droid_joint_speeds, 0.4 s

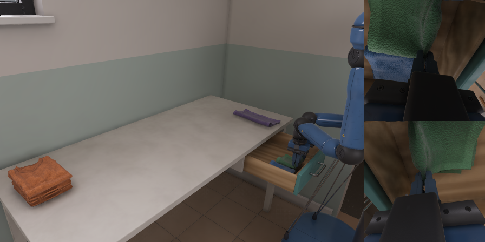R joints -38 -15 107 2 -95 -52, 273 -56 723, -5 0 -100, 100 0 -5, 8. L joints -39 -15 107 2 -95 -51, 273 52 723, -5 0 -100, -100 0 5, 8. Torso joints 667. Base. Camera -62 1366 1484, 60 -69 -40, -75 -66 2

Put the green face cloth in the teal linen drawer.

[0.02, 0.03, -0.19, 0.07, 0.07, -0.03, 0.95, 0.02, 0.04, -0.19, 0.07, 0.06, -0.03, 0.93, 0.000, 0.000, 0.000, 0.000]
